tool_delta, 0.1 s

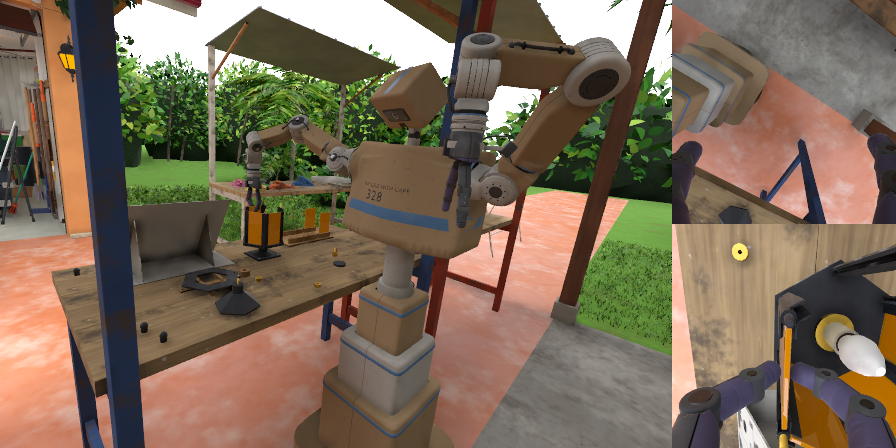R -347 316 1425, 3 100 -2, 71 -4 -70, 6, tips 0 -10 145, 0 12 146. L 235 105 602, 0 100 0, -16 0 -99, 126, tips 0 75 146, 0 -74 147. Base. Camera 515, 2 24 97, 100 -9 0

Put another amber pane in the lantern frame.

R501500500500500500509t500494500i500503500 L500500500500500500500t500500500 B500500500
